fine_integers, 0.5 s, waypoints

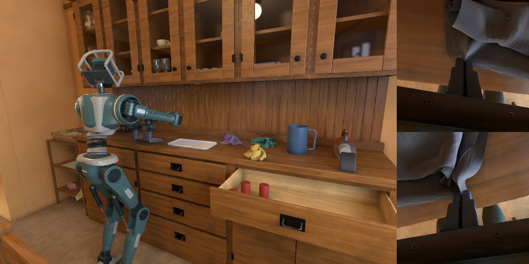R 355 -42 225, 0 1 -100, 0 -100 -1, 2. L 361 127 225, 0 0 -100, 1 -100 0, 2. Base. Camera -770 -1289 599, 80 56 -20, 57 -82 -3
35539,-4186,22464,-31334,-41,18,205,36134,12691,22451,31400,79,-22,204,0,0,0

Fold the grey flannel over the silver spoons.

37649,-4142,25077,-31344,-39,5,300,38066,12760,25091,31370,317,73,294,3,21,0
